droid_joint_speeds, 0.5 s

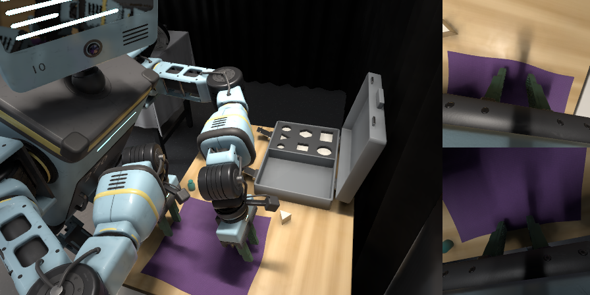R joints 123 31 -91 139 81 -93 109, 348 -100 39, 15 -2 -99, -1 -100 2, 36. L joints 128 -6 -98 75 79 -80 80, 554 -107 38, 29 -1 -96, -3 -100 0, 36. Torso joints 296. Base. Camera 661 -493 667, -30 72 -63, 94 33 -7

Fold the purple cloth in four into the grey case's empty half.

[-0.10, 0.00, -0.10, -0.02, -0.17, 0.04, -0.01, 0.68, -0.08, 0.00, -0.04, -0.01, -0.07, 0.05, 0.01, 0.68, 0.000, 0.000, 0.000, 0.000]
